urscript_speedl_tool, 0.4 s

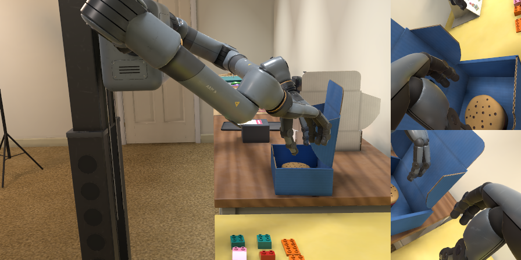R 260 287 950, 23 96 12, 86 -26 44, 49, tips 16 14 123, 26 79 124, 6 80 125, -16 80 121. L 292 327 1160, 2 100 0, -55 1 84, 83, tips 17 3 124, 28 -95 125, 6 -98 125, -17 -96 121. Base. Camera 1247, -1 25 97, 100 4 0

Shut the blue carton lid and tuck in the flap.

speedl(in_tool([0.000, 0.000, 0.000, 0.00, 0.00, 0.00]), a=5) # right
rq_move(125) # right
set_thumb([0.000, 0.000, 0.000]) # right
set_index([0.000, 0.000, 0.000]) # right
set_middle([0.000, 0.000, 0.000]) # right
set_ring([0.000, 0.000, 0.000]) # right
speedl(in_tool([-0.009, 0.006, -0.169, 0.11, -0.04, -0.65]), a=5) # left
rq_move(67) # left
set_thumb([0.000, -0.007, 0.000]) # left
set_index([-0.001, 0.010, 0.000]) # left
set_middle([0.000, 0.008, 0.000]) # left
set_ring([0.001, 0.011, 0.000]) # left
set_base([0.000, 0.000, 0.000])
